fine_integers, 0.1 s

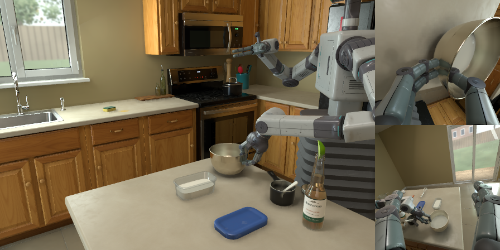R 422 -38 517, 50 86 -8, 85 -50 -17, 126, tips 0 -75 146, 12 74 147, -12 74 147. L 409 282 77, 41 -30 -86, 72 -47 51, 2, tips 0 14 144, 12 -4 145, -12 -5 145. Camera 395 1434 553, 21 -94 -27, -98 -22 -2
42160,-3767,51729,-16920,-7947,-14137,12610,0,-7488,14559,1152,7362,14675,-1152,7362,14674,40880,28244,7730,23324,12527,3153,168,0,1416,14441,1152,-447,14483,-1152,-476,14511

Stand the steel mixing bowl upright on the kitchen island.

42173,-3770,51721,-16912,-7945,-14142,12610,0,-7487,14560,1152,7360,14675,-1151,7360,14675,40858,28243,7767,23237,12490,3163,409,0,1616,14441,1151,-565,14462,-1151,-676,14512
